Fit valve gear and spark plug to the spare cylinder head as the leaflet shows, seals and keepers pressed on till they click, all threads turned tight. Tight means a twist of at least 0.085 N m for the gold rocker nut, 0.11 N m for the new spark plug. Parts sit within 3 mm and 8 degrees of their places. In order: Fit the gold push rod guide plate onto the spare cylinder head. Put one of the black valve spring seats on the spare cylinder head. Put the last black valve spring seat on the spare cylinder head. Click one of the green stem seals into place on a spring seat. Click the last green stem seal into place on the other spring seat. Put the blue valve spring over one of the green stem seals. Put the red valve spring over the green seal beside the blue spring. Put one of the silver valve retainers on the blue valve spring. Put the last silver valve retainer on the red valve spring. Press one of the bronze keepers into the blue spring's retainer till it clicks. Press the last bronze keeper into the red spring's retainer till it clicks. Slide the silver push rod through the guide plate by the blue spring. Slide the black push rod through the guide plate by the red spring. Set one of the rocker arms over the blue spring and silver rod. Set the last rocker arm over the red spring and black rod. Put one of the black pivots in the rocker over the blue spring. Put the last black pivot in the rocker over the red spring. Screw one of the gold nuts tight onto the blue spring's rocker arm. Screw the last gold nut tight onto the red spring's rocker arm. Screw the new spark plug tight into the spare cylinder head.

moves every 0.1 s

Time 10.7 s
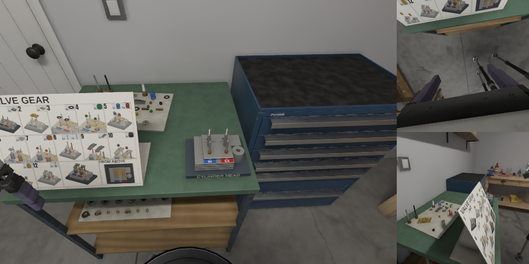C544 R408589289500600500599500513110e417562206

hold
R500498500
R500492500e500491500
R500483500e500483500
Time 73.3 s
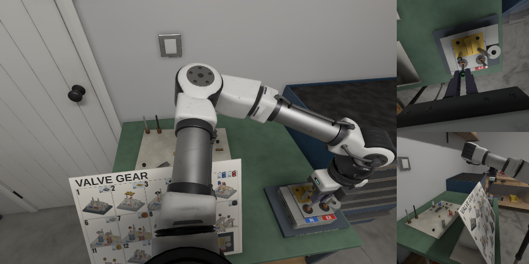C544 R583631314499600501599501514012e498553335

hold
hold
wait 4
R500503500
R500506501499500500500
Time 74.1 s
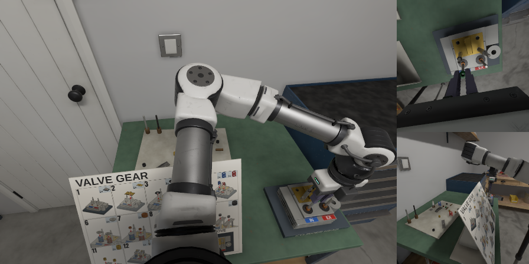C544 R583631314499600501599501514012e498553335

R500507501
R500506500
hold
R500501500
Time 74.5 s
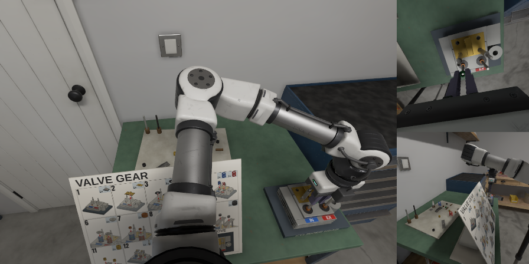C544 R583634314499600500599501514012e498555335

hold
hold
R500508500
R500517500
R500522500e504509502
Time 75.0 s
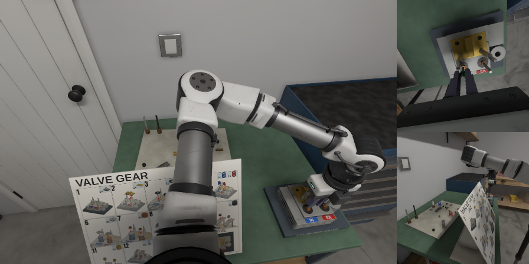C544 R583637314499600500599501514012e499557336

R500522500e503508502
R500519500e502508502
R500514500
R500511500
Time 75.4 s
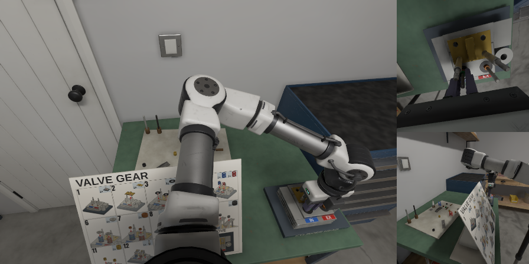C544 R583645314499600500599501514012e500560337

R500512500
R500513500
hold
hold
R499509500
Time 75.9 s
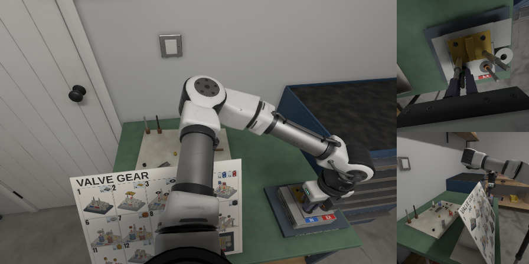C544 R583645314499600501599501514012e500561337

R500505500
R500501500
R500498500
R500497500
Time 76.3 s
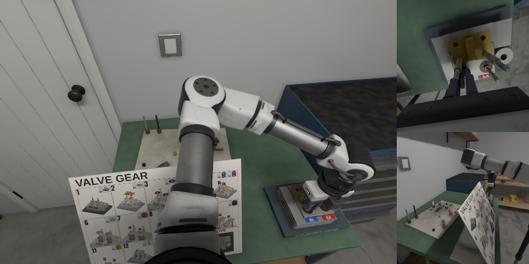C544 R582644314499600500599501514012e500561337

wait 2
R500498500500500500510
R500499500
hold
R500499500
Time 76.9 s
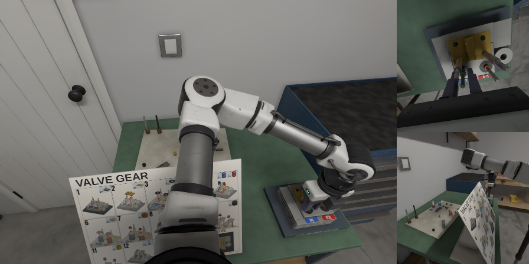C544 R583644314499600500599501514022e500561337

R500492500
R500482500e498487497
R499469499
R498459501500500499505
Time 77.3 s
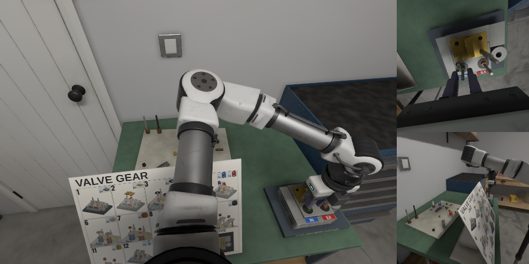C544 R583636314499600500599501514022e498556336

R493457507
R485463515500502500500e477482494
R475483526500503500500e469490495
R467503534500503500500
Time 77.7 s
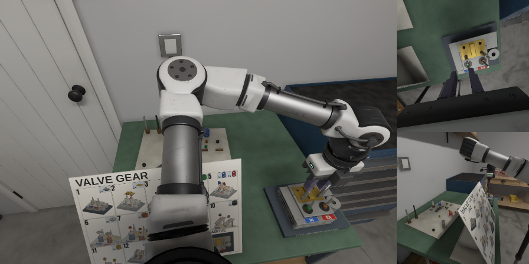C544 R576622320500600501599500511027e488550334

R463513537500503501500
R463515537500504501500
R464515536500504500500
R464514536500503500500e467509493
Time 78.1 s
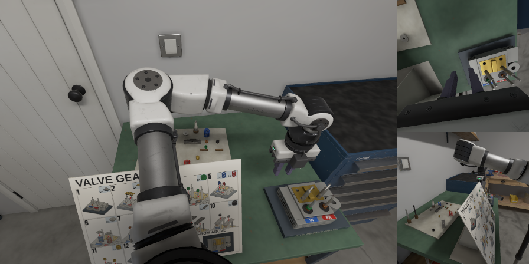C544 R561628336500600500600500506027e472555332

R464514537500503500500e471507492
R464514537500503501500e473508492
R464514537500503501500e474510492
R463514536501504500500e477511492
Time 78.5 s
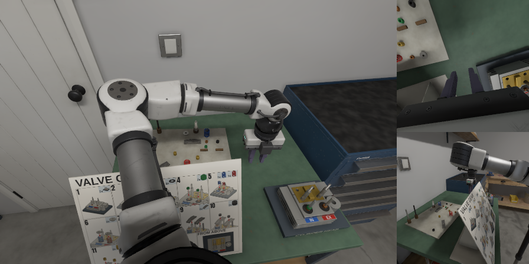C544 R545634352500600500600500501027e460559329

R463514536501504500500e479510492
R464514536500503501500e484510494
R464514537500503501500e486512495
R464513536500504500500e487512495
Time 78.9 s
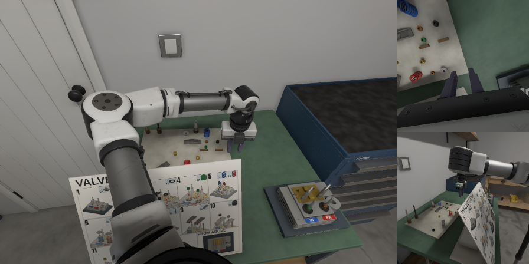C544 R530640368500600500600500496027e452564326

R463514536500504500500e490511496
R464514536501503500500e492512497
R466513534501503500500e494512498
R469511531501503500500e498508500
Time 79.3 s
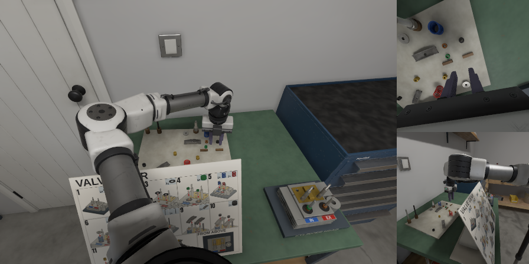C544 R514646383500600500600500490027e448570325

R478508523e500507501
R487505514500501501500
R494502507
R497501503
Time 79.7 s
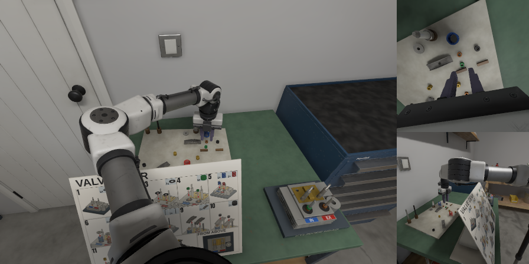C544 R507649391500600500599500488027e448572325

hold
hold
R500500500
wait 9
R500508500500500500494
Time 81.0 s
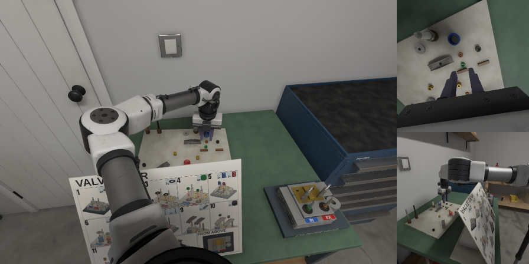C544 R507649391500600500599500488027e448572325

R500516500
R500523501
R500526501e501512503
R500523500e501511501
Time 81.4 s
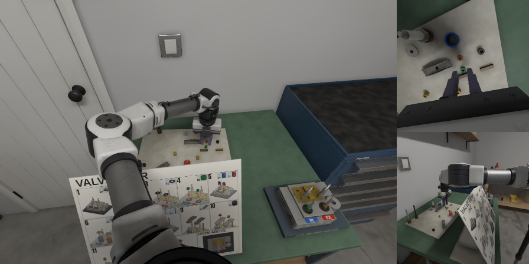C544 R507658391500600499599500488021e449577326

R500516500e501507501
R500508500
R500502500
hold
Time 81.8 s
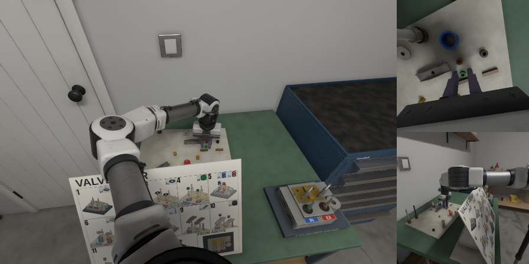C544 R507662391500600500599500488021e450579326

R500500500500500499479
hold
hold
hold
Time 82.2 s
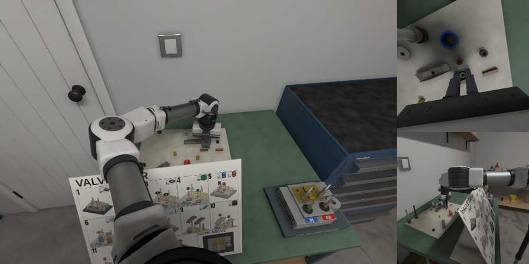C544 R507662391500600500599499488012e449579326

hold
hold
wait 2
R500491500
R500481500
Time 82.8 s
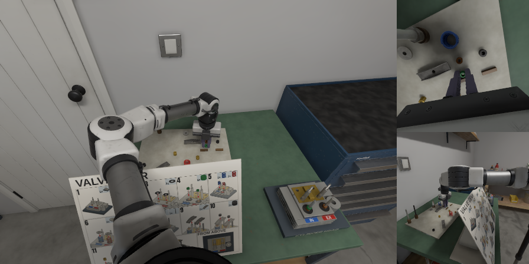C544 R507659391501600500599499488012e449578326

R500468499
R502459497e498477498
R512458490e500474498
R523465481500498500500e503476499
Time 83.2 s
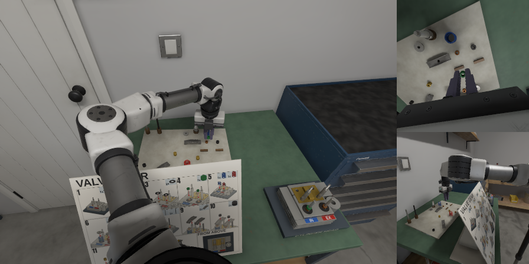C544 R511643388500600500599500488012e448570325

R533477473500497500500
R538485469500497500500
R540490467500497500500
R541491467499497500500e514490506
